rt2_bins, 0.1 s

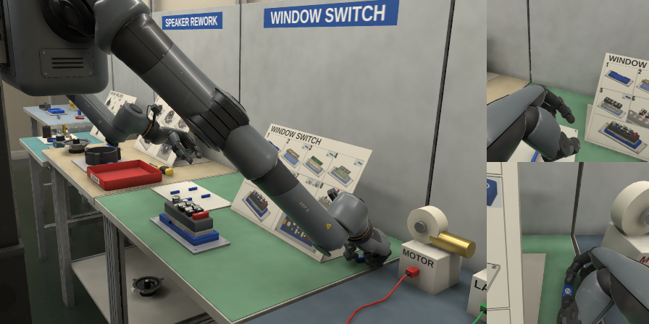R 641 -375 9, 15 47 -87, 90 -42 -7, 7, tips 17 29 107, 25 61 109, 6 44 75, -13 40 67. L 463 151 172, 35 -61 -71, -87 -49 0, 12, tips 17 -27 123, 25 -66 125, 6 -44 75, -13 -41 66. Base. Camera -178 -1046 521, 55 79 -26, 82 -57 2

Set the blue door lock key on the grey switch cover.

0 122 126 136 128 128 128 255 128 128 128 128 128 128 128 128 128 128 128 128 128 128 128 128 128 128 224 128 128 128 128 128 128 128 128 128 128 128 128 128 128 128
